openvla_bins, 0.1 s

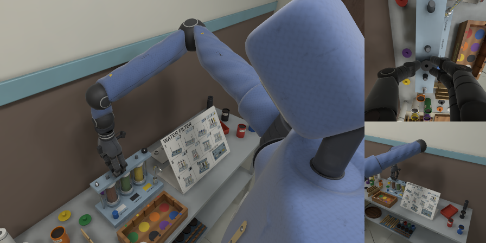R -292 202 1016, -1 81 58, 77 38 -51, 20, tips 0 -21 176, 15 21 178, -15 21 178. Base. Camera 1822, 2 -81 -58

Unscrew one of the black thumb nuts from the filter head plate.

128 127 127 128 128 128 39 128 127 128 128 130 128 128 130 128 128 128 128
